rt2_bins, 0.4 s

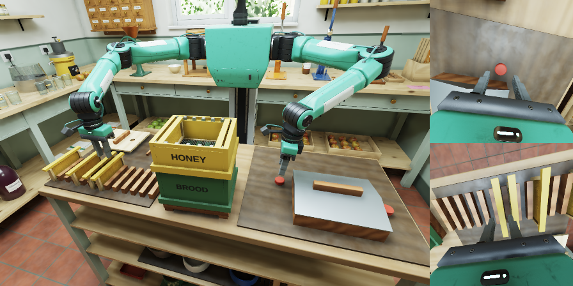R 741 -397 135, 0 0 -100, 0 -100 0, 30. L 610 266 92, 0 -10 -99, -100 0 0, 52. Camera 1273 218 587, -81 -25 -52, -28 96 -4

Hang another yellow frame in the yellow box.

0 128 128 124 128 128 128 186 128 128 128 128 128 128 135
